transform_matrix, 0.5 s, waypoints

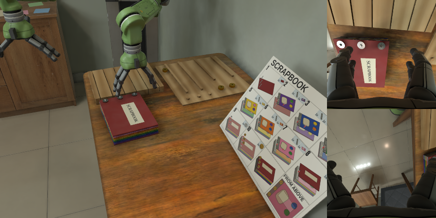R 549 -300 198, 0 0 -100, -7 100 0, 126, tips 18 -100 127, 18 103 129, -18 101 129, -18 -103 128. L 542 82 90, 0 0 -100, -42 91 0, 126, tips 18 74 147, 18 -74 147, -18 -74 147, -18 73 147. Base. Camera 1448 226 654, -81 -3 -59, -4 100 0
right matrix: -0.997 -0.075 0.003 0.549 -0.075 0.997 -0.002 -0.300 -0.003 -0.002 -1.000 0.198; gripper: 0.126; thumb: 0.018 -0.100 0.127; index: 0.018 0.103 0.129; middle: -0.018 0.101 0.129; ring: -0.018 -0.103 0.128
left matrix: -0.907 -0.421 0.003 0.542 -0.421 0.907 0.000 0.082 -0.003 -0.001 -1.000 0.090; gripper: 0.126; thumb: 0.018 0.074 0.147; index: 0.018 -0.074 0.147; middle: -0.018 -0.074 0.147; ring: -0.018 0.073 0.147
base: 0.000 0.000 0.000

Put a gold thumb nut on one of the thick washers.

right matrix: -0.997 -0.077 -0.005 0.548 -0.077 0.997 -0.004 -0.299 0.005 -0.004 -1.000 0.198; thumb: 0.018 -0.101 0.127; middle: -0.018 0.102 0.129; ring: -0.018 -0.102 0.128
left matrix: -0.764 -0.645 0.020 0.490 -0.642 0.764 0.066 0.104 -0.058 0.037 -0.998 0.091; gripper: 0.095; thumb: 0.018 0.056 0.146; index: 0.018 -0.052 0.147; middle: -0.018 -0.052 0.147; ring: -0.018 0.052 0.147
